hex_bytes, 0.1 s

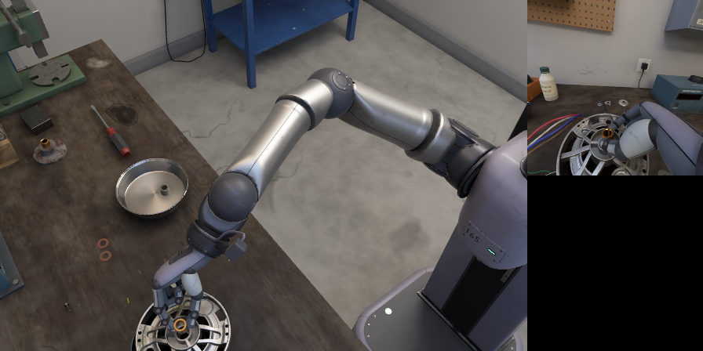R -138 694 289, 8 75 -65, -99 0 -12, 7, tips 13 26 104, 13 52 105, 6 38 53, -8 36 47. Camera 1723, -2 77 63, 100 2 0

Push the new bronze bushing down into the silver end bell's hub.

7F8803819800800800FFF800800800800800800800800800800800800
